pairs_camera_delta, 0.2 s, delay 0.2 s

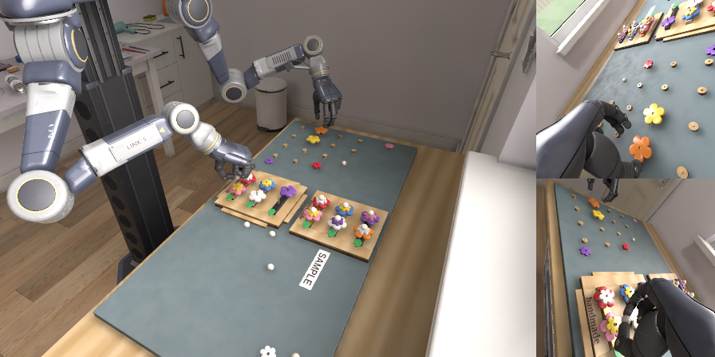R -80 3 906, 3 80 60, 96 -19 21, 2, tips 18 34 106, 19 58 108, 7 45 63, -10 43 56, -22 42 51. L 184 -200 1174, 3 80 60, -38 -54 75, 47, tips 15 -16 124, 24 -78 125, 7 -78 125, -10 -40 66, -21 -39 59. Base. Camera 614, -3 -80 -60

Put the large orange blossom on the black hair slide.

R: position x=-1 y=+6 z=+5 grip=-2 thumb thumb_x=+1 thumb_y=+5 thumb_z=-2 index index_x=+0 index_y=-4 index_z=-2 middle middle_x=+0 middle_y=-1 middle_z=+1 ring ring_x=+0 ring_y=+0 ring_z=+0 little little_x=+0 little_y=+0 little_z=+0 | L: position x=+0 y=+8 z=+4 rotation rx=+0.0 ry=-0.1 rz=+0.0 grip=+1 thumb thumb_x=+0 thumb_y=+0 thumb_z=+0 index index_x=-1 index_y=-1 index_z=+0 middle middle_x=+0 middle_y=+0 middle_z=+0 ring ring_x=+0 ring_y=+0 ring_z=+0 little little_x=+0 little_y=+0 little_z=+0 | base forward=+0 left=+0 turn_left=+0.0
